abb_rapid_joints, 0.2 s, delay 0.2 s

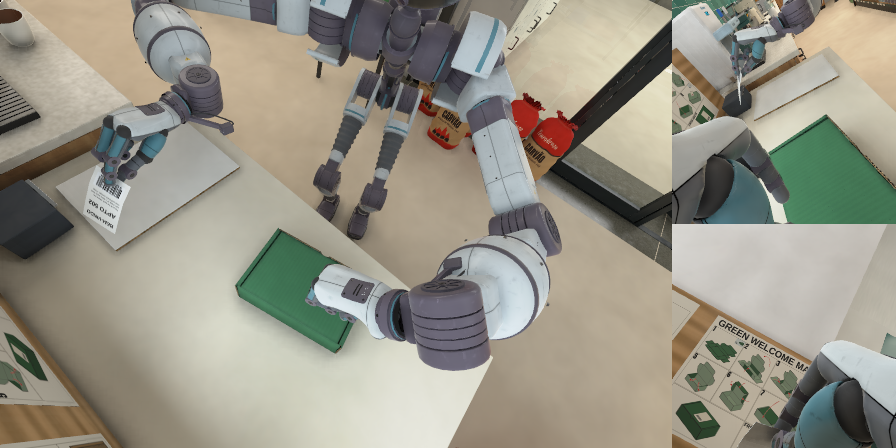R joints 125 79 -91 131 -2 -68 95, 768 -390 195, 77 -18 -61, 57 -21 79, 0, tips 22 51 152, 25 66 154, 9 56 79. L joints 115 28 -52 74 102 -96 -51, 829 83 167, 0 -2 -100, 15 99 -2, 11, tips 21 -36 153, 23 -80 155, 8 -54 93. Torso joints 270. Base. Camera 1017 53 740, -52 -4 -85, -33 93 16
T_ROB_R: MoveAbsJ [124.7,78.9,-90.7,131.4,-2.1,-68.2,95.1], vmax, fine, tool0;
T_ROB_R: g_MoveTo 0.0;
T_ROB_R: Set_thumb [21.6,50.7,151.7];
T_ROB_R: Set_index [25.0,65.6,153.7];
T_ROB_R: Set_middle [9.0,55.6,78.9];
T_ROB_L: MoveAbsJ [115.1,28.2,-51.6,74.2,102.1,-95.6,-51.2], vmax, fine, tool0;
T_ROB_L: g_MoveTo 11.0;
T_ROB_L: Set_thumb [20.9,-36.0,152.8];
T_ROB_L: Set_index [23.1,-80.4,154.5];
T_ROB_L: Set_middle [8.5,-54.3,93.1];
Set_torso [269.8];
Set_base [0.0,0.0,0.0];

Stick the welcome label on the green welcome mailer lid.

T_ROB_R: MoveAbsJ [124.2,67.7,-92.8,135.8,-7.9,-83.7,98.6], vmax, fine, tool0;
T_ROB_R: Set_thumb [24.3,62.8,147.7];
T_ROB_R: Set_index [26.9,51.7,147.8];
T_ROB_R: Set_middle [9.0,55.7,78.9];
T_ROB_L: g_MoveTo 11.1;
T_ROB_L: Set_thumb [21.0,-35.8,152.8];
T_ROB_L: Set_index [22.4,-80.7,154.6];
T_ROB_L: Set_middle [8.4,-54.3,93.1];
Set_base [0.0,-0.1,0.0];
